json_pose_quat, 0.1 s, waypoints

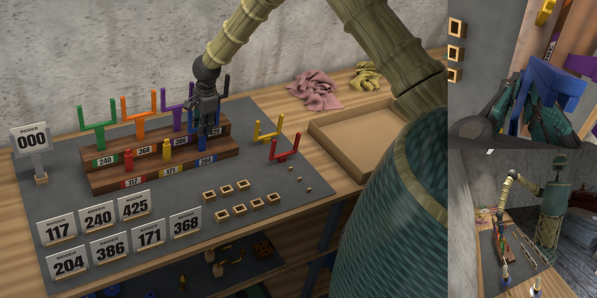R 773 -405 147, 0 0 -100, 86 -52 0, 17. Base. Camera 152 632 1121, 35 -67 -66, -85 -52 8
{"arm": {"position": [0.773, -0.405, 0.147], "rotation": [0.001, 0.871, 0.491, -0.001], "gripper": 0.017}, "base": [0.000, 0.000, 0.000]}

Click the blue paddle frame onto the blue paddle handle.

{"arm": {"position": [0.773, -0.405, 0.163], "rotation": [0.004, 0.871, 0.491, 0.003], "gripper": 0.000}, "base": [0.001, 0.000, 0.000]}
